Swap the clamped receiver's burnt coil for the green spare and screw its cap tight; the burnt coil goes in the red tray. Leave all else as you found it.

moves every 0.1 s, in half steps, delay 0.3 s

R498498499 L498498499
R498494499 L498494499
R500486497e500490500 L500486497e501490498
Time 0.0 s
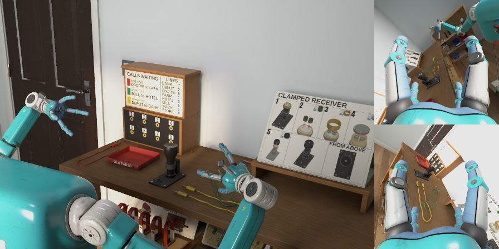C518 R527638564458508590591500542126t500427623i572500623m500572623r428500623e511690491 L390625654581507442443489418126t500573623i573500623m500427623r427500623e312674649

R500478497e499480502 L500476497e503480497
R500470497e497472500 L498470496e501472496
R498462499e498466499 L497464497e501466496
R498454499e500458500 L498454499e503458497
R498446499e503454500 L498446499e504450498
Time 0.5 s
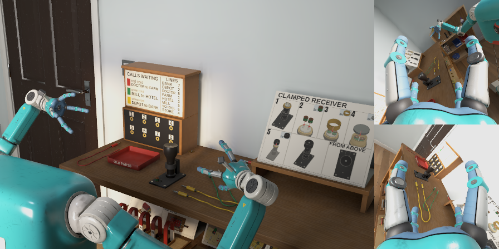C518 R527635563458508590591500542126t500427623i572500623m500572623r428500623e511688491 L390622653581507442443489418126t500573623i573500623m500427623r427500623e313672649

R500450497e501454498 L500448497e504452498
R500454497e498458499 L500454497e503456497
R498456499e498460499 L500458500e501458496
R498458499e498460499 L500458500e500458497
R498460499e498462499 L498460499e500460497
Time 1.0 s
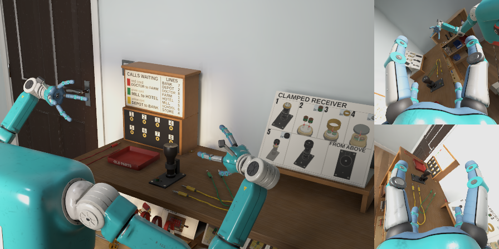C518 R527622563458508590591500542126t500427623i572500623m500572623r428500623e512676491 L389609653581507442443489418126t500573623i573500623m500427623r427500623e313660648

R498458499e498462499 L498458499e500460497
R498460499e498462499 L498460499e501462498
R500460500e498464499 L500460497e503462497
R501462498e497464500 L500462497e500462497
R500458497e498460499 L498458499e500458497
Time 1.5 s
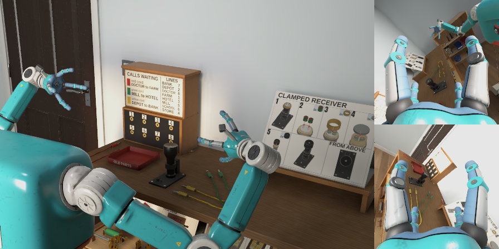C518 R527612563458508590591500542126t500427623i572500623m500572623r428500623e512665491 L389599653581507442443489418126t500573623i573500623m500427623r427500623e313648648

R498458499e498460499 L500458500e501458498
R498458499e498460499 L501456498e501460498
R500460500e498462499 L500458497e501462498
R500458500e498460499 L498458499e501460498
R500456497e498460499 L498458499e500460497
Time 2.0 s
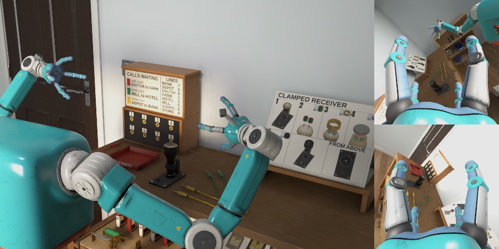C518 R527600563458508590591500542126t500427623i572500623m500572623r428500623e511653490 L390587653581507442443489418126t500573623i573500623m500427623r427500623e314637647

R500456497e498460499 L498458499e498460499
R498460499e498462499 L498460499e498462499
R498458499e498462499 L498458499e501460498
R498456499e500460500 L498456499e501458498
R501456498e500458500 L500456497e500458500
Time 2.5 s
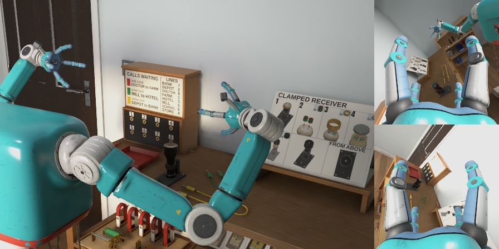C518 R527590563458508590591500542126t500427623i572500623m500572623r428500623e511642490 L390577653581507442443489418126t500573623i573500623m500427623r427500623e314626646

R501458498e498460499 L500458497e500460500
R498460499e497462497 L500460500e501462498
R498466499e495466496 L500466500e500466497
R498474499e494474498 L498474499e497474497
R498484499e497486500 L498484499e498486499
